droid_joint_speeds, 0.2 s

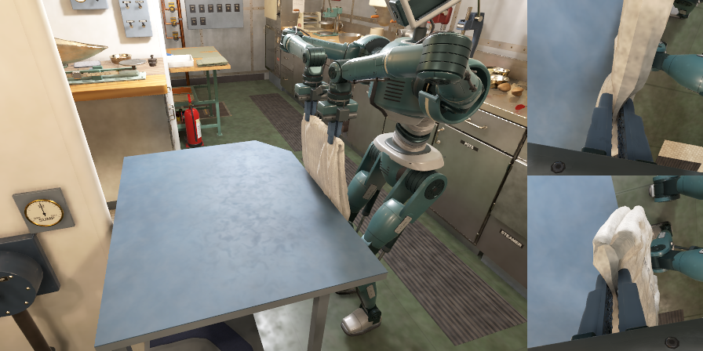R joints 102 37 -93 124 -79 88 -2, 338 -98 1062, 0 0 -100, -100 1 0, 7. L joints 121 32 -113 124 -71 72 172, 343 96 1062, 1 0 -100, -100 1 -1, 7. Torso joints 446. Base. Camera 812 911 1490, -24 -82 -52, -96 29 0

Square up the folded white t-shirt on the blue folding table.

[0.01, -0.01, 0.01, 0.02, 0.00, 0.00, 0.03, 0.96, 0.02, 0.02, 0.00, 0.04, 0.00, 0.00, 0.02, 0.96, 0.000, 0.273, 0.003, -0.02]
